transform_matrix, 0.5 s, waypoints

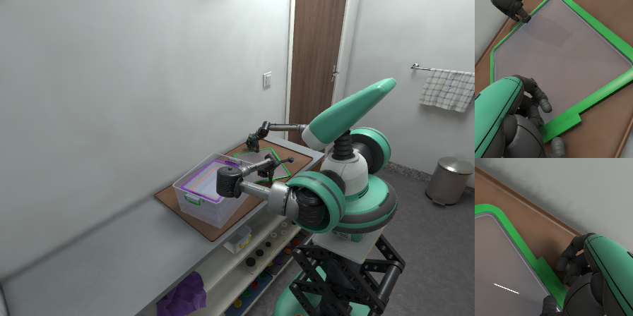R 737 -276 7, -1 1 -100, 99 -13 -1, 22, tips 16 21 106, 17 72 108, 6 44 74, -10 40 66, -22 39 60. L 467 -94 7, -1 0 -100, -84 54 1, 21, tips 16 -22 107, 17 -72 108, 7 -44 74, -10 -41 66, -21 -39 59. Base. Camera -220 787 866, 61 -59 -54, -72 -69 -6
right matrix: 0.135 0.991 -0.005 0.737 0.991 -0.135 0.006 -0.276 0.005 -0.006 -1.000 0.007; gripper: 0.022; thumb: 0.016 0.021 0.106; index: 0.017 0.072 0.108; middle: 0.006 0.044 0.074; ring: -0.010 0.040 0.066; little: -0.022 0.039 0.060
left matrix: -0.538 -0.843 -0.011 0.467 -0.843 0.538 -0.002 -0.094 0.008 0.008 -1.000 0.007; gripper: 0.021; thumb: 0.016 -0.022 0.107; index: 0.017 -0.072 0.108; middle: 0.007 -0.044 0.074; ring: -0.010 -0.041 0.066; little: -0.021 -0.039 0.059
base: 0.000 0.000 0.000

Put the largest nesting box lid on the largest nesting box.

right matrix: 0.134 0.991 -0.004 0.742 0.991 -0.133 0.007 -0.274 0.006 -0.005 -1.000 -0.001; gripper: 0.021; index: 0.016 0.073 0.108; middle: 0.006 0.043 0.075; little: -0.021 0.040 0.060
left matrix: -0.545 -0.838 -0.010 0.467 -0.838 0.545 -0.004 -0.093 0.009 0.007 -1.000 0.000; index: 0.016 -0.072 0.108; middle: 0.007 -0.044 0.073; little: -0.022 -0.039 0.058
base: 0.000 0.001 0.000
